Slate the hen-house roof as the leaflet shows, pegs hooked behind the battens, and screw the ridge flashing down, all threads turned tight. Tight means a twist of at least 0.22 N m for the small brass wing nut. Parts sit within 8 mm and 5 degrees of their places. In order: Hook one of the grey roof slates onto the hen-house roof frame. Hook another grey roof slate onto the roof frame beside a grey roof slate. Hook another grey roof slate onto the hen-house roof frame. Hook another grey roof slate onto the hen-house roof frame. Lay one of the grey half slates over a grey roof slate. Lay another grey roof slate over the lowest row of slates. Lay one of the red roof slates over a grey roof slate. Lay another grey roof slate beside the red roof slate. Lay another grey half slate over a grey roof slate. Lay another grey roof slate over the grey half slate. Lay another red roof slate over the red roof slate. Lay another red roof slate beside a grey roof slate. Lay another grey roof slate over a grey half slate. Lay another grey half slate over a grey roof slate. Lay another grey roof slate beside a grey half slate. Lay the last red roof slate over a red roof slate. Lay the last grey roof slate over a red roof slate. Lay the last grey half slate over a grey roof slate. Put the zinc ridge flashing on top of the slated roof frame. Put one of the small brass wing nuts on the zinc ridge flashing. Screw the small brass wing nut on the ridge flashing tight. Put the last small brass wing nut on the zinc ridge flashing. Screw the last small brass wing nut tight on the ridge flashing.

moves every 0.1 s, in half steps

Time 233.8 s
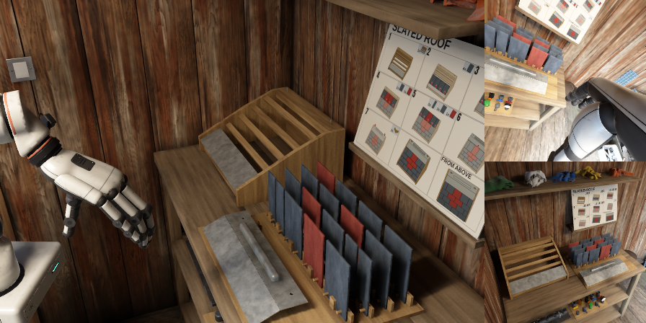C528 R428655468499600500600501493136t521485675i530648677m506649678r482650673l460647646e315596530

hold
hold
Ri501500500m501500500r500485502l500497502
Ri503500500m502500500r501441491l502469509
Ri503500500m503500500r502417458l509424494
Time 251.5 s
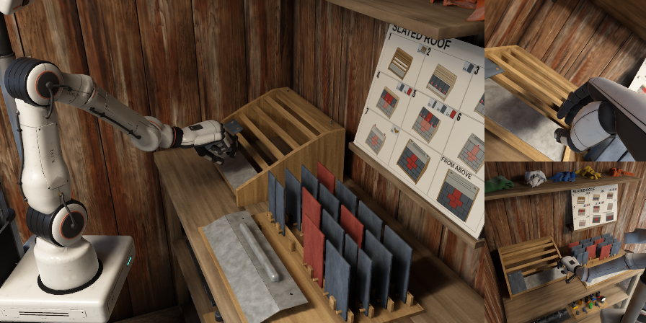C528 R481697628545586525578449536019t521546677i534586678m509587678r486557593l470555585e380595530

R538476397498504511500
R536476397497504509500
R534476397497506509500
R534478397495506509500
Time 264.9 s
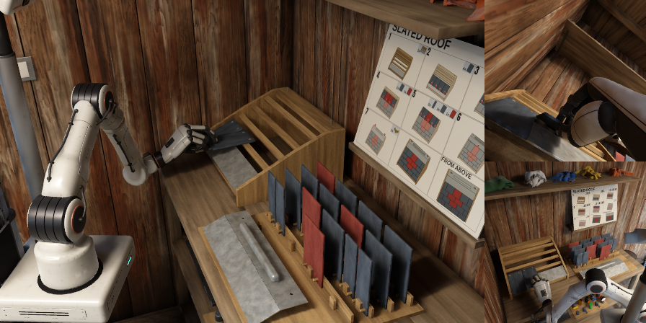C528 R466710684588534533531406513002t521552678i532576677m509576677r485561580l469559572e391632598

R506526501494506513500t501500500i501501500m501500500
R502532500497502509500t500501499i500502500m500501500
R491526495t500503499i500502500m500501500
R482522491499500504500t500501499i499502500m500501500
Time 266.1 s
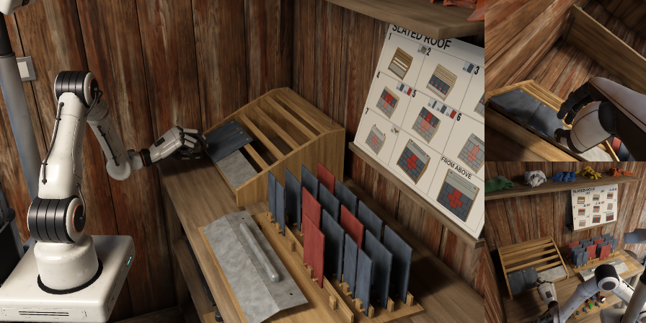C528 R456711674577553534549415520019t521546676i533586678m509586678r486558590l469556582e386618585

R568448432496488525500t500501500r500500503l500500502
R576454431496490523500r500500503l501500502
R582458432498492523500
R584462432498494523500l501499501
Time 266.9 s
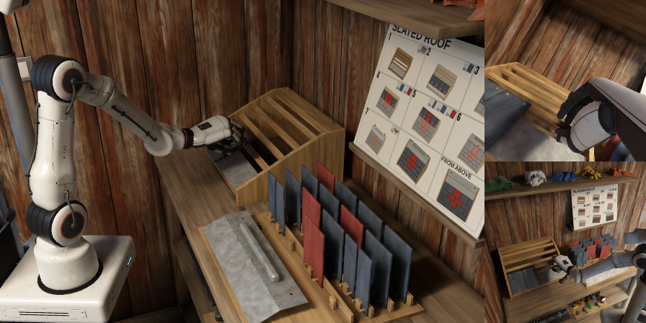C528 R489696645549578539572439533018t521547676i533586678m509586678r486557594l470555585e390597543

R575458425493498521500
R573458425493500519500
R569456424491502520500
R565456425491502522500
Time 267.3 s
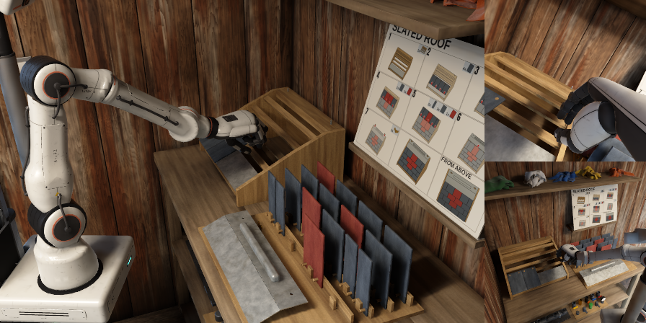C528 R504688629535587534581454537018t521547676i533586678m509586678r486557594l470555585e388596534

R563458423489504520500
R564464419485506519500
R567472412483506519500
R566482406482508517500
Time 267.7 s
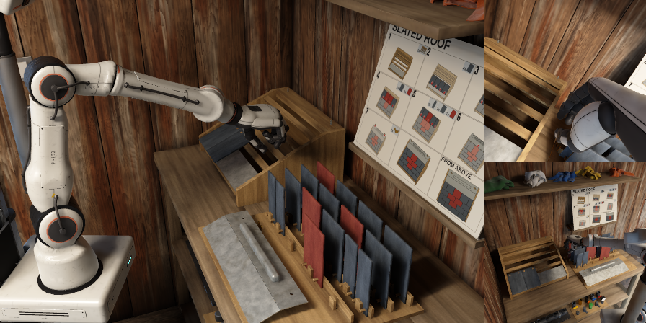C528 R517680611521595524588471538018t521547676i533586678m509586678r486557594l470555585e390596533

R558490408480510515500
R552496409478510516500
R549506413477510518500
R541518425477510520500
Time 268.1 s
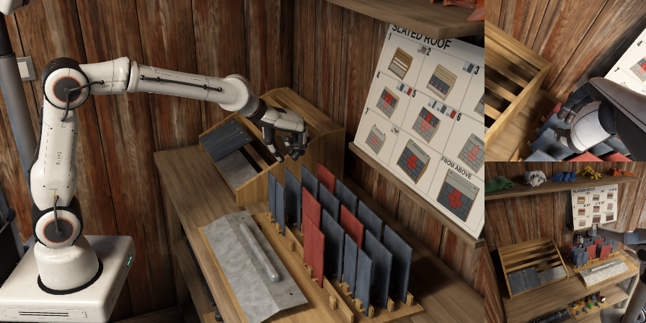C528 R529680591508599509593489535018t521547676i533586678m509586678r486557594l470555585e400598534

R524532458482506515500
R508538487489502508500
R498526500494500503500
hold
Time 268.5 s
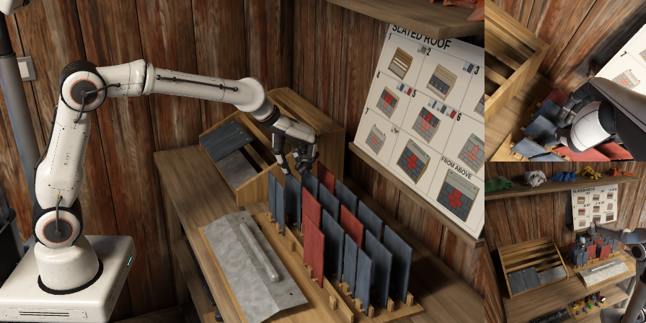C528 R532687585500600500594500533018t521547676i533586678m509586678r486557594l470555585e407600536

hold
hold
hold
hold
R496500499
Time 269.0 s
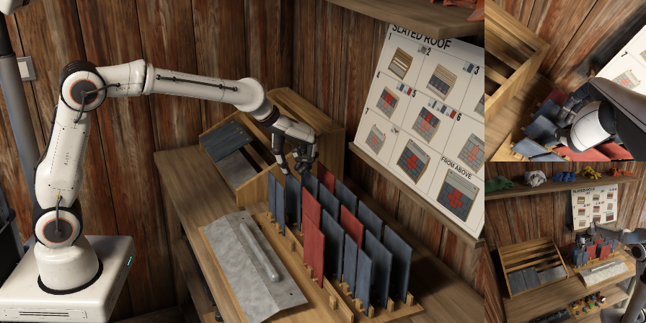C528 R532687585500600500594500533018t521547676i533586678m509586678r486557594l470555585e406600536

hold
R496498501
hold
R498498498
hold
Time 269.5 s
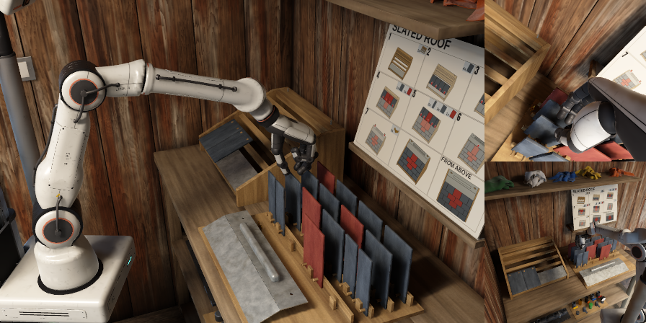C528 R531687585500600500594500533018t521547676i533586678m509586678r486557594l470555585e406600536

R497508496
R497526496
R497538496
R497538496
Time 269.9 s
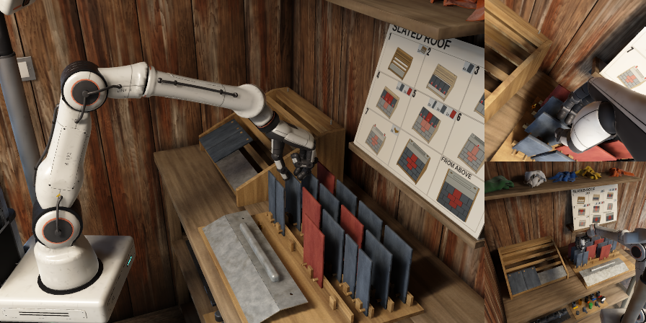C528 R531692585500600500594500533018t521547676i533586678m509586678r486557594l470555585e407601537

R495524497
R498508498
hold
hold
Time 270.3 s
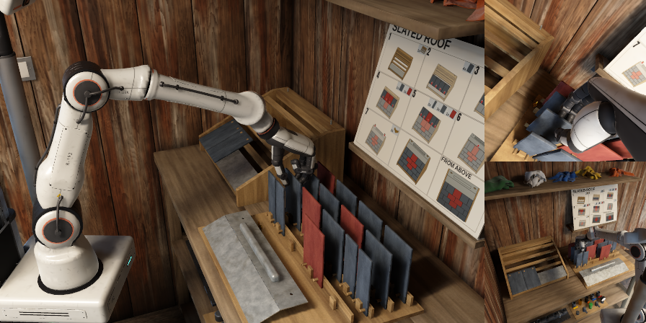C528 R531696585500600500594500533018t521547676i533586678m509586678r486557594l470555585e408601537

hold
Rt500504500i500496500m500494499
hold
Rt500504500i500496500m500495500
Rt500504500i500496500m500496500
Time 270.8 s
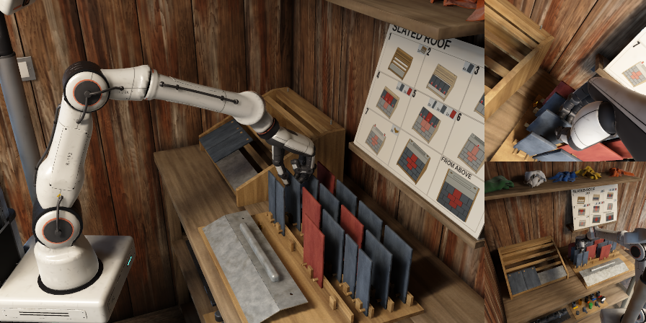C528 R531696585500600500594500533008t522551677i534582678m509580678r486557594l470555585e408601537

Rt500504500i500496500m500496500
Rt500504500i500495500m500495500
Rt500499500i500495500m501500500
Rt500499500i500495500m500501500
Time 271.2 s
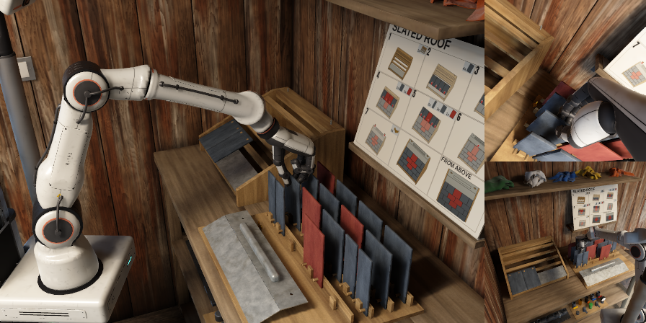C528 R531696585500600500594500533004t522552677i534577678m509578678r486557594l470555585e408601537

Rt500507498i499498499m500497498
Rt501519494i498495497m499491496r500500497l500501497
Rt503528489i497491495m499487494r500500496l501500496
Rt503528489i497488495m499487494r500500496l501501496
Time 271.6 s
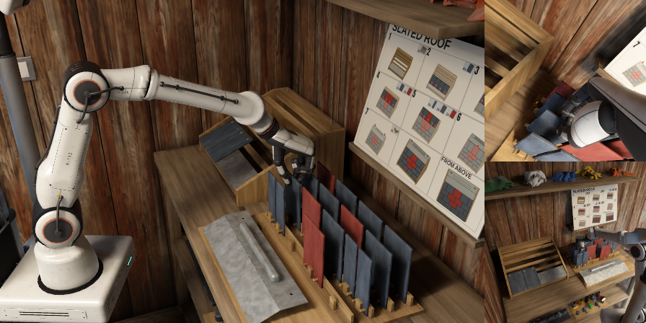C528 R531696585500600500594500533000t522555676i533577678m509577677r486557590l470556581e408601537

R498480498r500500496l501501496
R495450497t503526490r500500496
R495418497504500497500r500501496l501501497
R493404497507500491500i498488495r500501496l500501497
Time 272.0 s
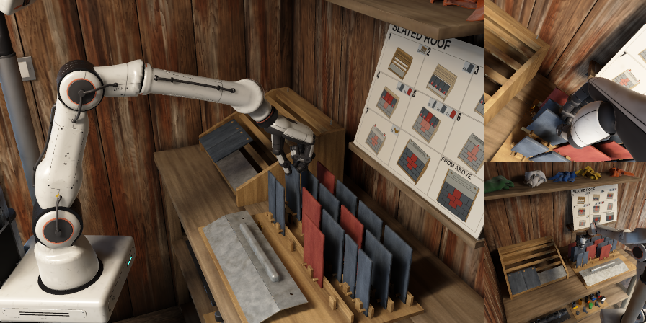C528 R531684585502600502594497533000t522555676i533577678m509576678r486558586l470557577e405600536

R484406503512500484500
R467410511517498477500r499501496l500501497
R451420520520498474500
R438432530522496472500r500501497l500501497
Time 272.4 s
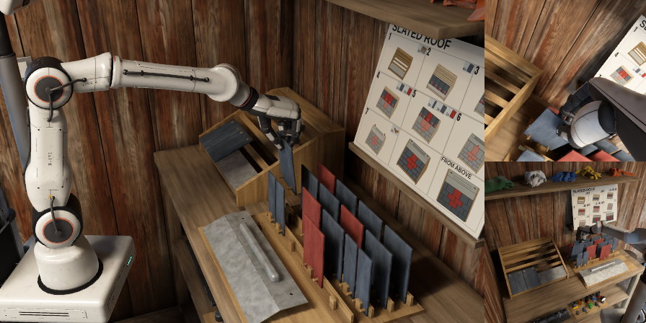C528 R524666590520597515592476532000t522555676i533577678m509576678r486559581l469559574e389596531

R432442541524496472500r500502498
R431456550522496474500
R437472559522494474500
R442488566522494474500
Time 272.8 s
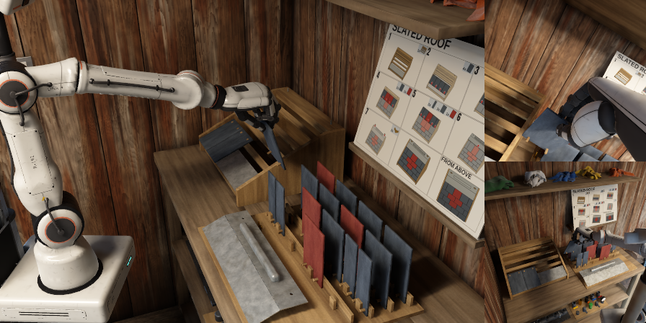C528 R511657603539586531582452530000t522555676i533577678m509577678r486560580l469559572e372595524

R449500571520494474500
R454508576518496475500
R454512582516496475500
R456516580515496477500
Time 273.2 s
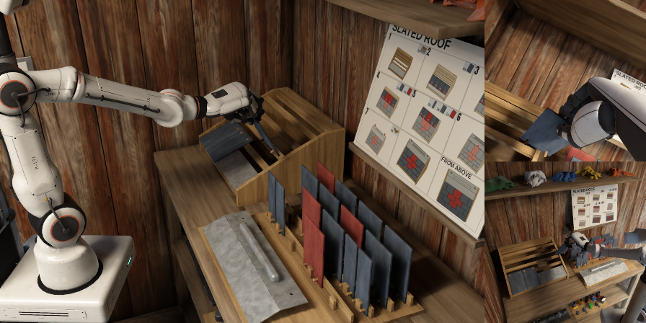C528 R502659620554573542570433525000t522556676i533577678m509577678r486560580l469559572e370595521

R460518577513498478500m499486493r499501499
R463522573510500476500
R464524567508502476500
R463526563508502476500
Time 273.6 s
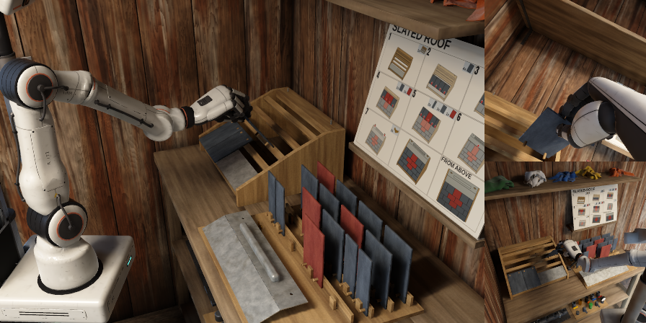C528 R495664636566560545558421519000t522556676i533577678m510577678r485561579l469559572e379595528

R461526559506504477500
R460526555504508477500
R458528551504510475500t502525491m498485492
R455532548504510475500
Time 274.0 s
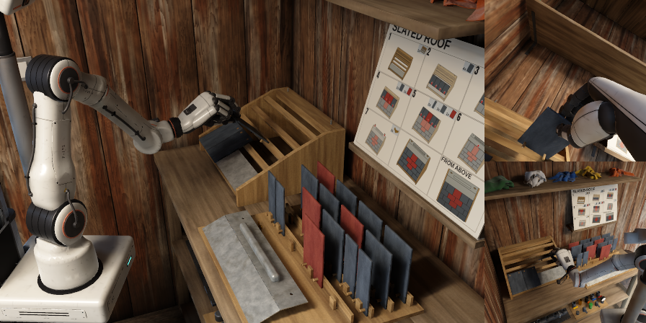C528 R486670648579545542544411514000t522556676i533577678m510577678r485561579l469559572e388597544

R454534544504510475500
R454536540504510473500
R459538535504510473500
R468538527506512473500
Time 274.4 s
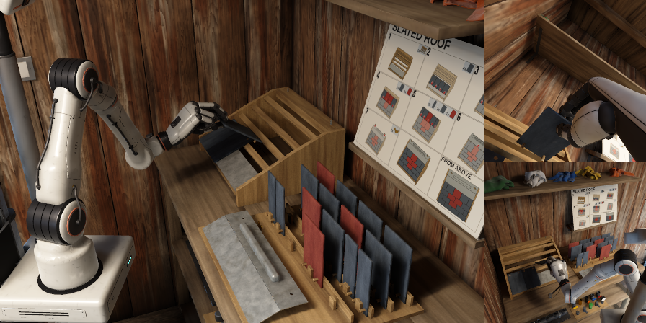C528 R477677656589528536527404509000t522556676i533578678m510577678r485561579l469559572e392606566

R487540518504510477500
R506546511502506486500
R517536503
R510516498501500496500
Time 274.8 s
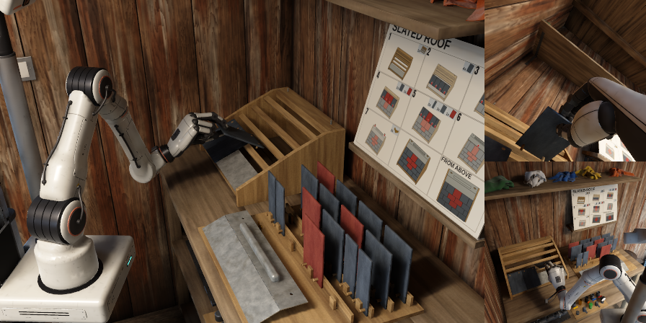C528 R477686658592520533519402507000t522556676i534578678m510577678r485561579l469559572e396616580

hold
Rt502524491m497484491
hold
hold
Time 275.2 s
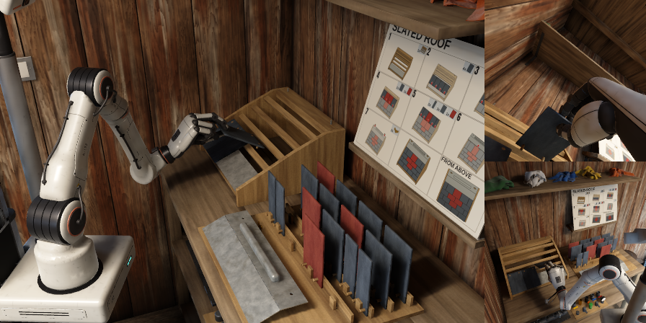C528 R477686658592519533518402507000t522556676i533578678m509577678r485561579l469559572e397616581

R502496498
hold
R502494498
hold
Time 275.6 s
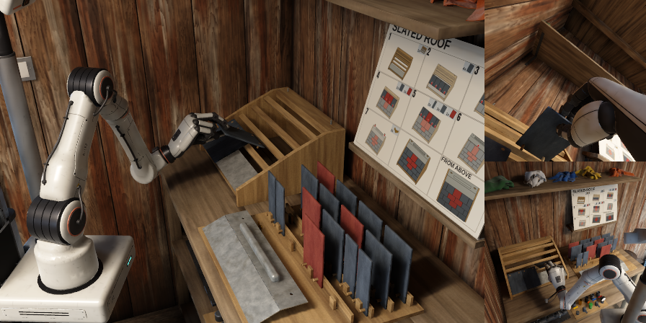C528 R478685658592519533518402507000t522556676i533578678m509577678r485561579l469559572e397616581

hold
R500498498
R502500498
R506514501497502496500
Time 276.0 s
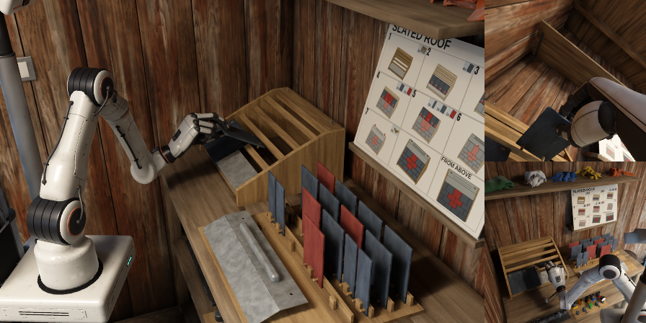C528 R478686658593519533518402507000t522556676i533578678m509577678r485561579l469559572e397616581

R511530504495504497500
R511530504
R506522501500500498500
R502516500500496498500
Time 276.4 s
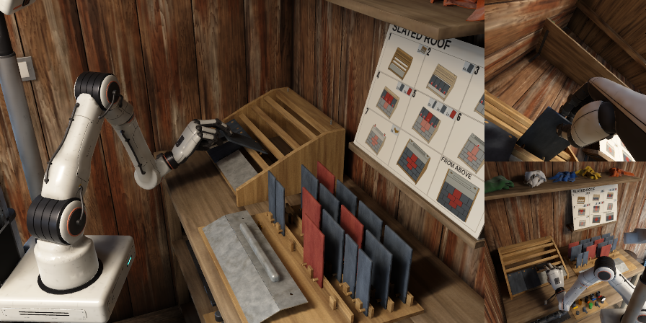C528 R480692659593519531517402509000t522556676i533578678m509577678r485561579l469559572e400621585

R500514500500494498500
R498514498500494500500
R496518499502494500500
R491520497500494502500
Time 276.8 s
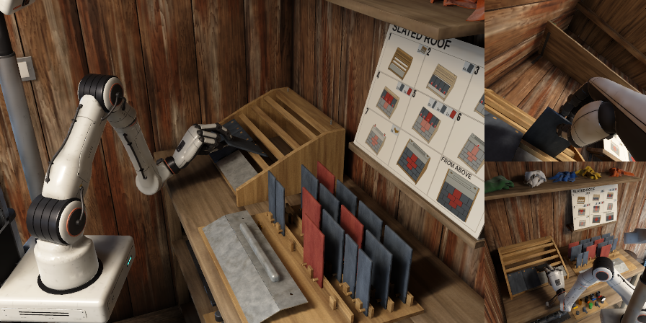C528 R480697659592519535517402510000t522556676i533578678m509577678r485561579l469559572e401623587

R485524494497496507500
R480528491496498511500
R480534491496500513500
R485538492496502513500
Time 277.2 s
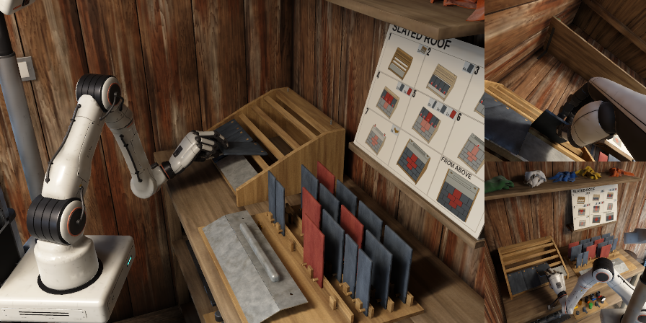C528 R476704658589528535525404513000t521554677i533576677m509576677r485561579l469559572e400623588

R489534496496502511500
R493520497497502507500i498490496
hold
R497500496498500502500
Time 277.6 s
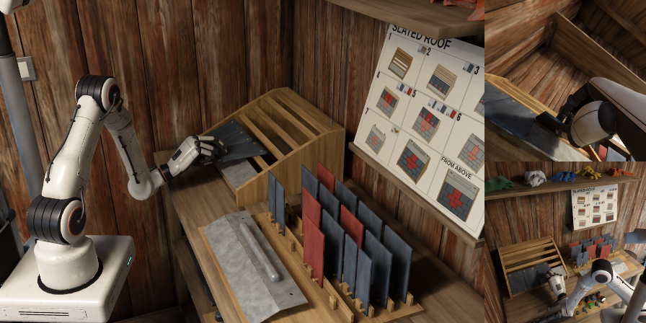C528 R475708658589531534528405514001t521553677i533576677m509575677r485561579l469559572e398624589

hold
hold
R502508502498504511500t502521493i499493498m499490495
R507518503495508517500t501507498i500498499m500496498
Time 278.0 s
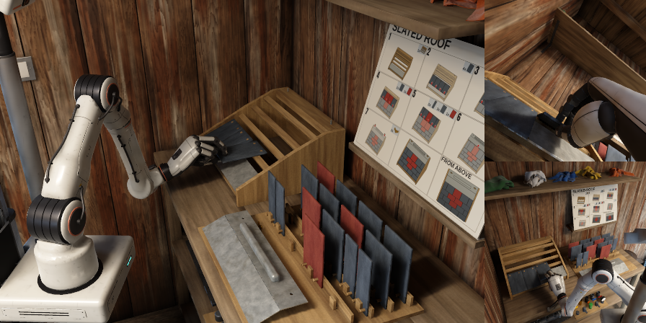C528 R475709658588535532531406515003t521551678i533576677m508576676r485561579l469559572e398624589

R504526501494506515500t500501500i500501500m500501500
R502532498496504511500t500501499i500502500
R493528495t500503498i500503500m500501500
R482522491t500502499i500502500m500501500
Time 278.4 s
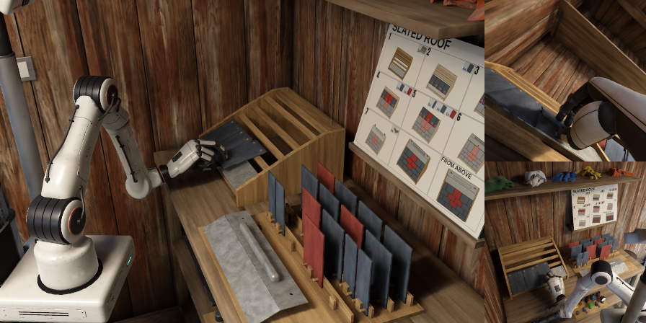C528 R474715658587539529536408516010t521550677i534581678m509582678r485561579l469559572e397625590

R474522488t500497499i499504499m500502499r500499502l500499502
R467516485t500494500i499506500m500504500
R457504483499500504500i500505500m500503499r500497508l501497507
R454482479499500506500r500498506l501498505
